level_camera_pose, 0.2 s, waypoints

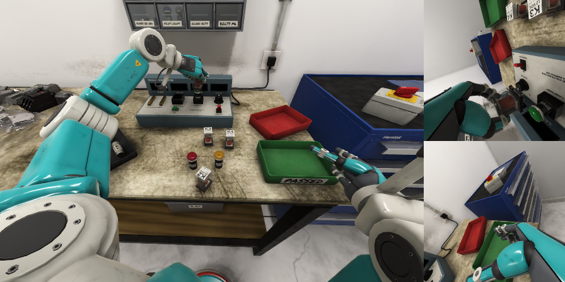R 198 180 162, -32 14 94, 89 39 24, 63, tips 10 -8 81, 14 69 82, 3 70 83, -8 70 80, -19 69 68. L -45 163 447, 10 65 76, -99 -1 14, 22, tips 9 -16 82, 15 -48 83, 4 -48 83, -6 -27 37, -14 -27 34. Camera 1226, 0 69 72, 100 0 0
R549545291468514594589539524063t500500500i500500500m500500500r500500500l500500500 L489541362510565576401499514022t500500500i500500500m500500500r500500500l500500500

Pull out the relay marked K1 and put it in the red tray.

L502541355514565575402500519007t501480493i499511497m499511496
